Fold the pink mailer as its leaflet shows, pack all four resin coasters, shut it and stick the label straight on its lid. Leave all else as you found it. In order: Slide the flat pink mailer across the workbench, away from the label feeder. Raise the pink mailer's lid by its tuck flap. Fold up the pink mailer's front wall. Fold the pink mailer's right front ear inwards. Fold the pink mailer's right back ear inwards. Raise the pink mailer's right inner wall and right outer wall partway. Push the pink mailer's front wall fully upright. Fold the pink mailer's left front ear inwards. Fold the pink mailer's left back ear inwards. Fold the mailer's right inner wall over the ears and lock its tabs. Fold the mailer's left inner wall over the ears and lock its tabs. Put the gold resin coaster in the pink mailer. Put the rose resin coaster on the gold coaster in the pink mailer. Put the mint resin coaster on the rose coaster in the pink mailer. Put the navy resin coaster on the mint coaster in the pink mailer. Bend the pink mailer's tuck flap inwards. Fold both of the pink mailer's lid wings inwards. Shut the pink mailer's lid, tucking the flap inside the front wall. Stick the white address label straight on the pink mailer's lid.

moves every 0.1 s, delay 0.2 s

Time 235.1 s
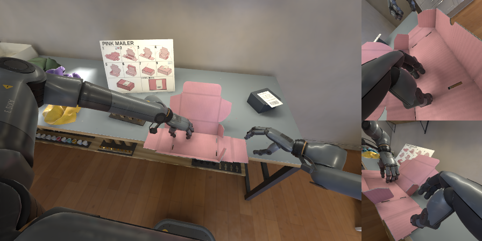C550 R575633328442580516458454578050t517514623i527580625m506580624r484580621e628551236 L501649348503600506400503502048t517484623i527419624m506420625r484420621e413548314 E510550

R500529493512481505500 Lt500501501
R496529497506491503500 Lt500501501
R492525499
R487520502 Lt500502500
R480510505e497504507
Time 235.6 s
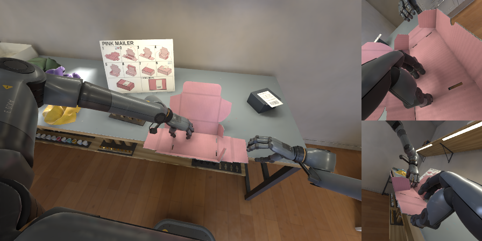C551 R577644322430571511440434545050t517514623i527580625m506580624r484580621e624567247 L501649348503600506400503502048t517485624i527421625m506420625r484420621e412548314 E510550

R475499506
R480483507 Lt500503500
R491469506
R494461509
R489460512
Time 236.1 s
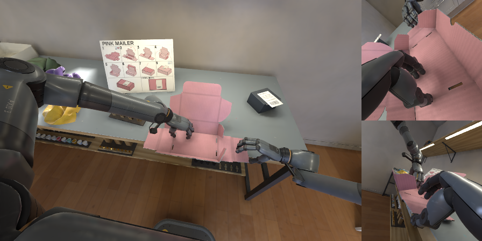C551 R567646324430571511440434545050t517513623i527580625m506580624r484580621e624569249 L501649348503600506400503502048t517485624i527421625m506420625r484420621e413548314 E510550

R481462512 Lt500503500i501493501
R475465512t500502500
R468471510 Lt500504500
R462477509t500503500 Li501492501
R459485509
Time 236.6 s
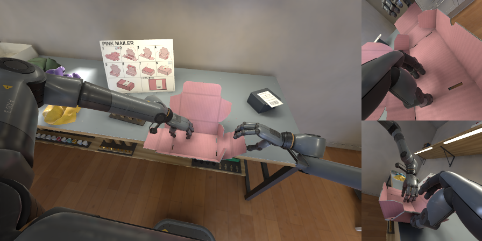C550 R559625329430571511440434545051t517512624i527580625m506580624r484580621e626558247 L501649348503600506400503502049t517486624i526421625m506420625r484420621e413548314 E510550

R457492509
R458500508e494510517
R460506508
R465510508 Li501491500
R472512507t500502500
